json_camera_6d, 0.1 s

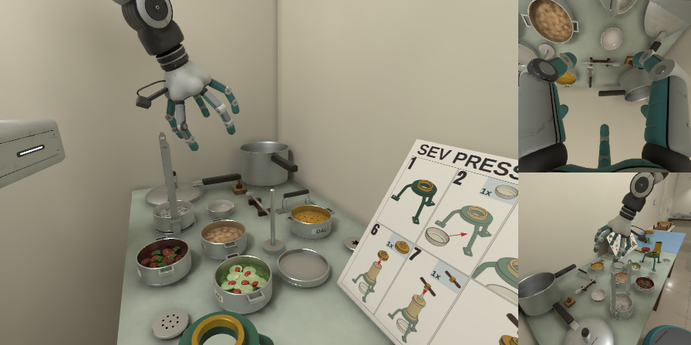R -120 -113 646, 32 71 62, 33 -70 63, 134, tips 0 -75 147, 71 -23 147, 44 61 147, -44 61 147, -71 -23 147. Base. Camera 373, -2 -95 -33
{"arm": {"position": [-0.120, -0.113, 0.646], "rotation": [-0.887, 0.002, 0.462, 0.328, -0.701, 0.633], "gripper": 0.134, "thumb": [0.000, -0.075, 0.147], "index": [0.071, -0.023, 0.147], "middle": [0.044, 0.061, 0.147], "ring": [-0.044, 0.061, 0.147], "little": [-0.071, -0.023, 0.147]}, "base": [0.000, 0.000, 0.000]}

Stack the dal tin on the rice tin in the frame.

{"arm": {"position": [-0.079, -0.100, 0.646], "rotation": [-0.873, 0.159, 0.461, 0.174, -0.782, 0.599], "gripper": 0.134, "thumb": [0.000, -0.075, 0.147], "index": [0.072, -0.023, 0.147], "middle": [0.044, 0.060, 0.147], "ring": [-0.045, 0.061, 0.147], "little": [-0.072, -0.024, 0.147]}, "base": [0.000, 0.000, 0.000]}
